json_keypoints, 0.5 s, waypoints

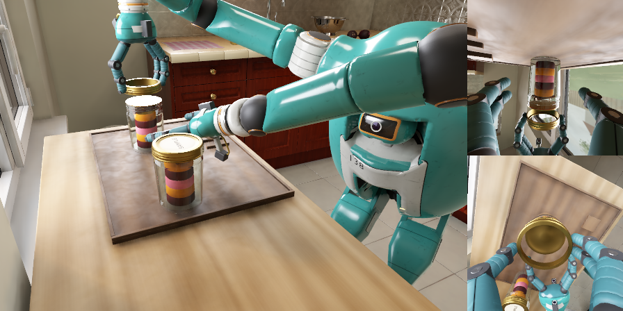R 470 -431 170, 0 0 -100, -100 -9 0, 82, tips 0 -51 145, 12 48 146, -12 48 146. L 454 -343 79, 17 -93 -34, 98 18 0, 108, tips 0 63 146, 12 -62 147, -12 -62 147. Base. Camera 857 243 363, -64 -63 -45, -71 71 2
{"right": {"points": [469.5, -431.4, 289.7, 520.3, -427.0, 169.7, 418.9, -435.7, 169.7], "thumb": [0.0, -50.9, 145.2], "index": [11.5, 47.8, 146.5], "middle": [-11.5, 48.1, 146.4]}, "left": {"points": [434.5, -231.6, 119.6, 517.5, -331.5, 79.0, 391.3, -354.0, 78.9], "thumb": [0.0, 63.2, 145.8], "index": [11.5, -62.1, 146.5], "middle": [-11.5, -62.1, 146.5]}, "base": [0.0, 0.0, 0.000]}

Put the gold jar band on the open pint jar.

{"right": {"points": [469.4, -431.5, 289.7, 512.7, -427.8, 169.7, 426.2, -435.2, 169.7], "thumb": [0.0, -46.8, 145.3], "index": [11.5, 44.1, 146.5], "middle": [-11.5, 43.5, 146.4]}, "left": {"points": [439.8, -268.1, 116.9, 522.7, -367.9, 76.2, 396.7, -390.5, 76.1], "thumb": [0.0, 63.3, 145.8], "index": [11.5, -62.0, 147.0], "middle": [-11.5, -62.0, 147.0]}, "base": [0.0, 0.1, 0.000]}
